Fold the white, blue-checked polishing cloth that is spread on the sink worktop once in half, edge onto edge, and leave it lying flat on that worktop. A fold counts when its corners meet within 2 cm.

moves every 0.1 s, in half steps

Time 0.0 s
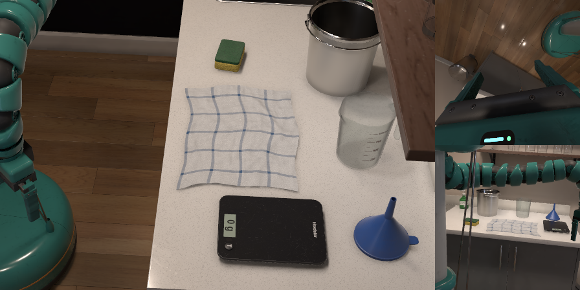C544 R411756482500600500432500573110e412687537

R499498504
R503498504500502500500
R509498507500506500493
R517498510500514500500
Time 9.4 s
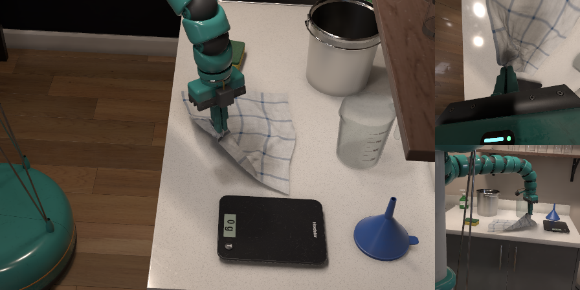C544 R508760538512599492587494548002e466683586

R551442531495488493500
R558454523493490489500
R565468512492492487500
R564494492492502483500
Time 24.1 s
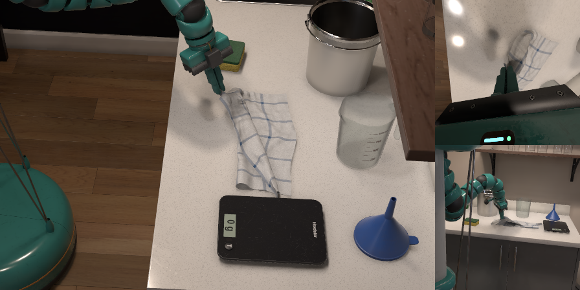C544 R510769584534593487582478553002e454726631

R561448514505518489500
R566460516508516499500e536482454
R568474519513516508500e539474428
R568490521515516510500
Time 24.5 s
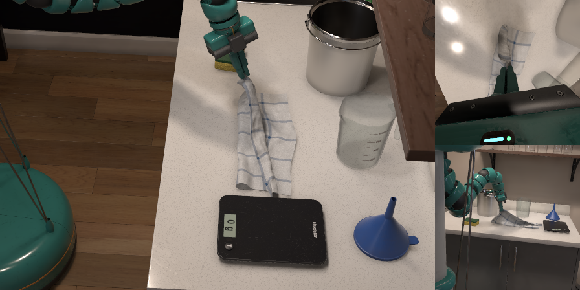C544 R525761587533594488588475541002e461721623

R565504526513516506500
R563522530511518495500
R560534532510518485500
R554546533508518483500
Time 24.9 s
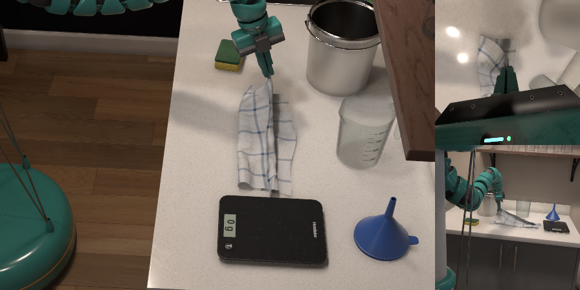C544 R539765593532594492592471527002e467719614

R545554528506518485500
R533556522505516489500
R524554519505512491500
R514542514505510493500
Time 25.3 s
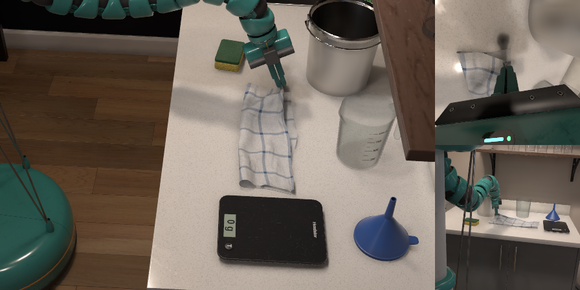C544 R547777598538592491592463515002e469726616

R507530509
R501516504502504498500
R499504504
hold
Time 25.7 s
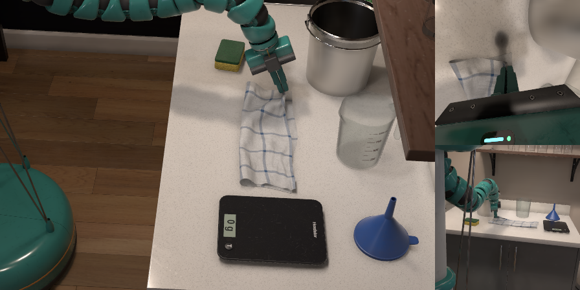C544 R549781599539591491592462511002e469728616

hold
hold
hold
R490488499e497492494
R482478498
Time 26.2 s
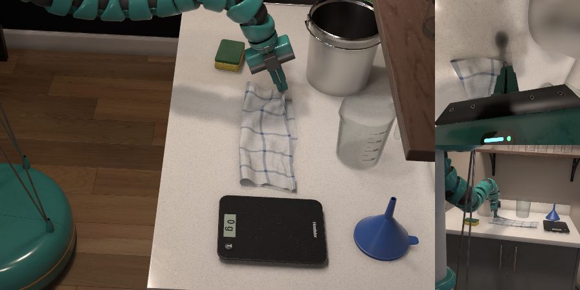C544 R548780599540591491591461511002e468728616

R471470492500500502500
R461468491499500504500
R453472490499500506500
R449480488499500506500
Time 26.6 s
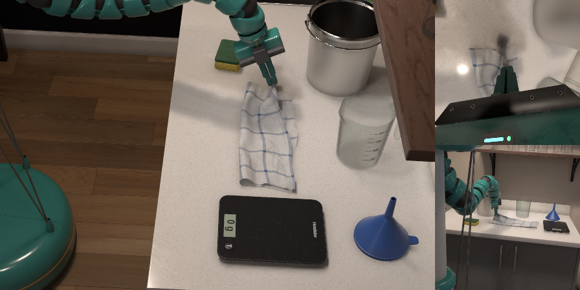C544 R540774597538592492592463512002e465728620

R455490488499500506500
R467494490499502506500
R480496496499500504500
hold
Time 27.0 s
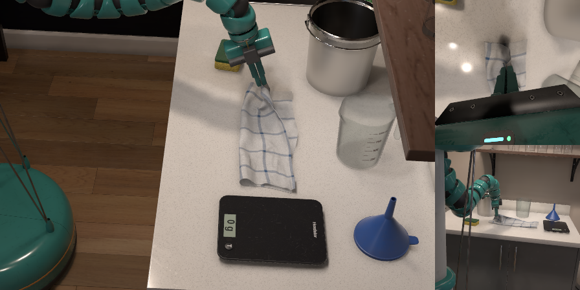C544 R534774596535593492593466512002e463729623

hold
hold
R501500510502506498500
R504504519504510499500
R513512524504508497500
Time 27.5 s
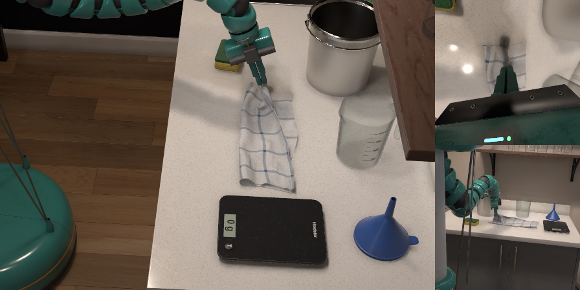C544 R535774597535593492594466509002e463729624

R521518523502506496500
R526524517503504494500
R531524512501502494500
R533522506501500494500
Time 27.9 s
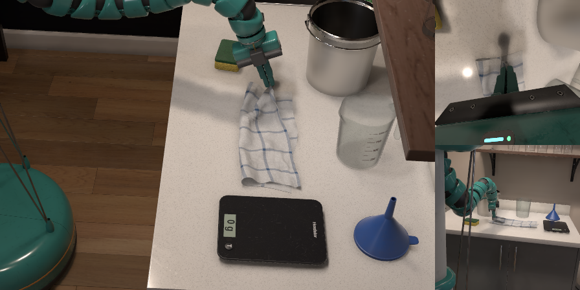C544 R540779601537593492593463505002e465731623

R530524506501500494500
R526520505
R518514504
R510506501
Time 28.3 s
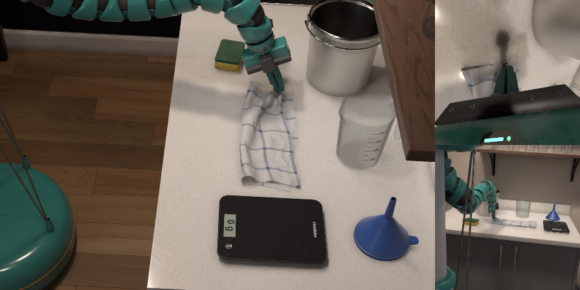C544 R547784602539592492592461505002e467731619

hold
hold
R496498503
hold
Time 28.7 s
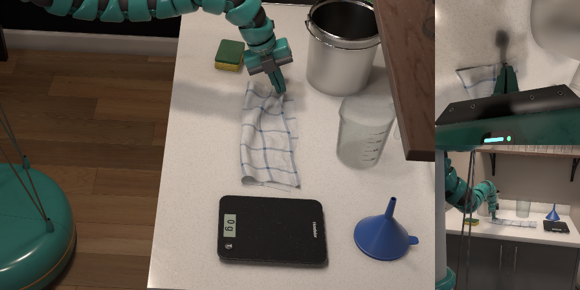C544 R548784602540591492592460504002e468731619

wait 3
R496498501
hold
hold
R498496500
hold
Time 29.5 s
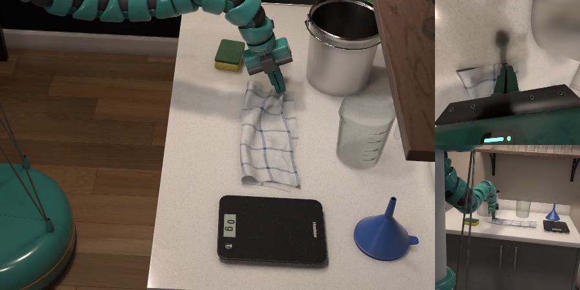C544 R548785603540591492592461504002e467731619

hold
R504500501e506488483
R512502500500500498513
R512500500
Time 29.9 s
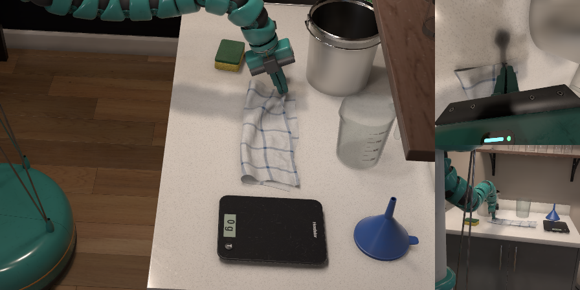C544 R549785603540591492592460505002e468729617

R514492500500500500526
R512488500500500500500
R510490499
R504492502
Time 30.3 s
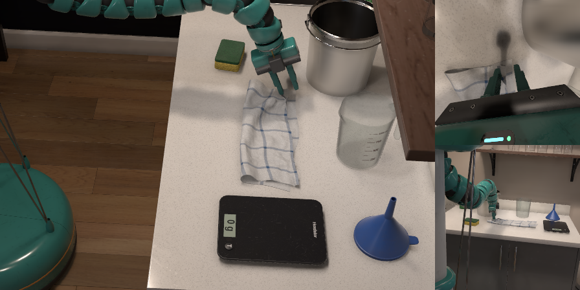C544 R553784603540591492592461505028e471726614

R500490500
R498480500502502498500
R497470496504506497500
R495460491506512497500
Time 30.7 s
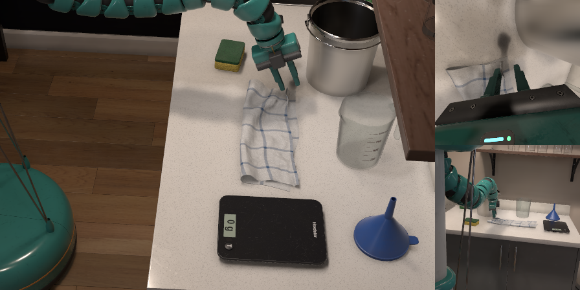C544 R553779602541591493591459501028e471725614

R494454485510516497500
R491454475515522496500
R490458465517528492500
R485468456517530492500
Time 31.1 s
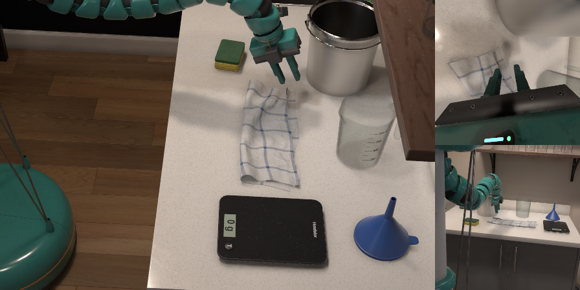C544 R551771596543590495588457480028e470723612

R482470449519532492500
R483474441519532492500
R484476437519532492500
R484476437519530492500
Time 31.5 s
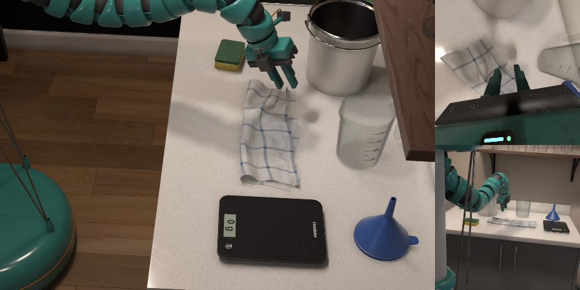C544 R549766585547588497579456457028e468724604

R485478440519530492500
R487480442519532492500
R491480444519532492500
R493480447519530492500
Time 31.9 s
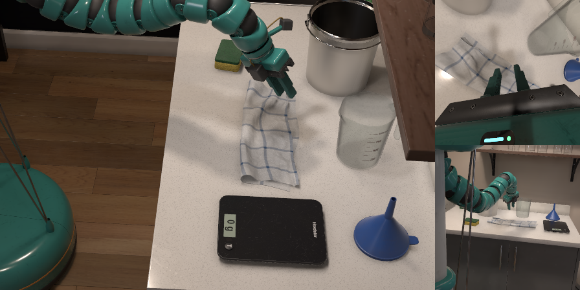C544 R547762571552586498562461432028e465723595

R495480447517530492500
R495482447517532492500
R496482449519532492500
R501482448519532492500
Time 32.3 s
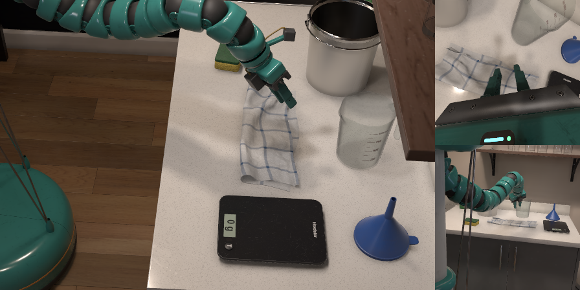C544 R547759559555583497542469415028e463721586

R503480446519532490500
R503482446519530490500
R503486444519530492500
R507488444517532492500e496470453
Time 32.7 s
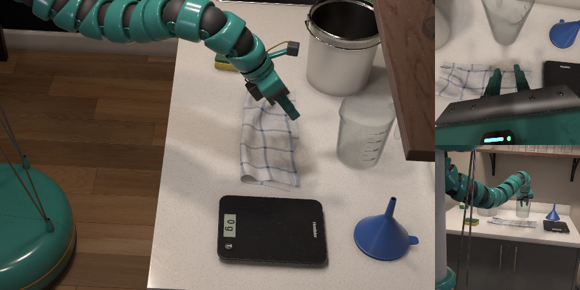C544 R548756547559580496519481404028e461717576

R509488445517532492500
R509490443517530490500
R509494445517530492500
R509494449515526492500
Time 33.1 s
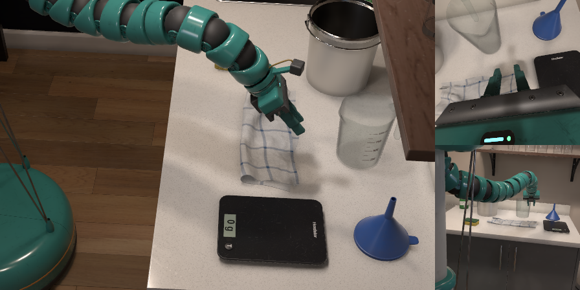C544 R551755535562578492496493400028e461711567

R507494461513520494500
R504496470509516495500
R502496484504510497500
R501498494502506498500
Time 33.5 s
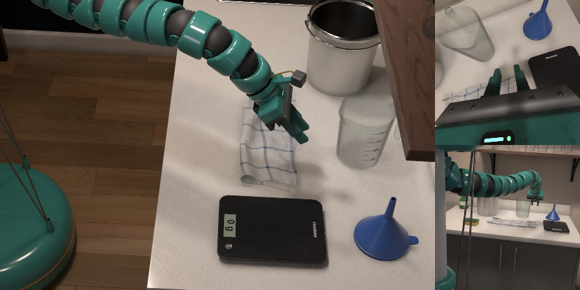C544 R552754529564576491486500401028e462705563

hold
hold
hold
R496498501
R496506501e503490494
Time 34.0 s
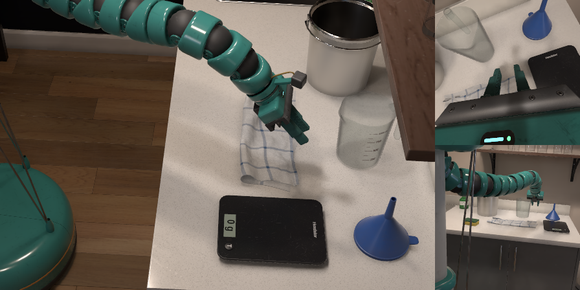C544 R552754529564576491485500401028e462705563

R496520501e503504494
R496536501e503520494
R500546502e506534499
R499544504e506538499
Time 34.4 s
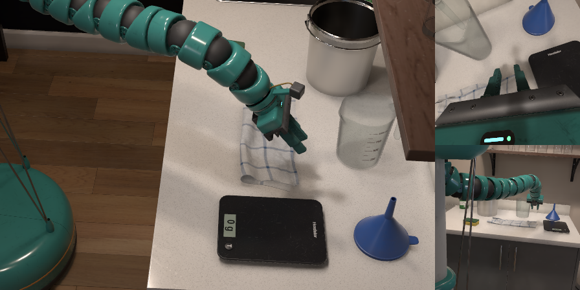C544 R552762529564577491485500401028e462710562

R498540504e504538499
R496536501e502534496
R498540502e504534499
R498544502e504536499
